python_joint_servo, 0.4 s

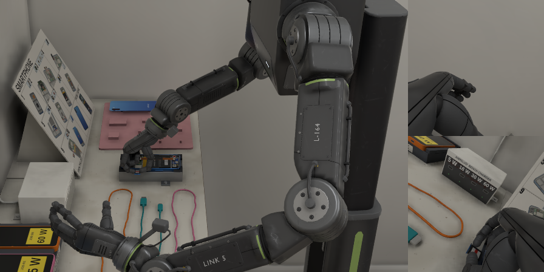R joints -12 33 -25 107 9 -43 43, 391 -186 32, 2 22 -98, 100 -2 1, 4, tips 15 26 91, 15 48 92, 5 38 55, -8 36 48, -18 35 44. L joints 6 49 -31 78 19 47 114, 511 270 249, 30 -94 17, -91 -34 -23, 81, tips 13 10 103, 18 -89 104, 3 -89 105, -11 -90 102, -24 -88 86. Torso joints 879. Base. Camera 450 1328 971, -13 -87 -48, -99 14 3
right.servo_j([-0.216, 0.578, -0.436, 1.861, 0.159, -0.744, 0.750])
right.gripper.move(0.004)
right.move_thumb(0.015, 0.026, 0.091)
right.move_index(0.015, 0.048, 0.092)
right.move_middle(0.005, 0.038, 0.055)
right.move_ring(-0.008, 0.036, 0.048)
right.move_little(-0.018, 0.035, 0.044)
left.servo_j([0.100, 0.847, -0.543, 1.365, 0.331, 0.819, 1.993])
left.gripper.move(0.081)
left.move_thumb(0.013, 0.010, 0.103)
left.move_index(0.018, -0.089, 0.104)
left.move_middle(0.003, -0.089, 0.105)
left.move_ring(-0.011, -0.090, 0.102)
left.move_little(-0.024, -0.088, 0.086)
torso.move(0.879)
base.move(0.000, 0.000, 0.000)

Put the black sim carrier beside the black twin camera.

right.servo_j([-0.213, 0.588, -0.435, 1.859, 0.187, -0.756, 0.751])
right.gripper.move(0.000)
right.move_thumb(0.015, 0.030, 0.088)
right.move_index(0.016, 0.044, 0.090)
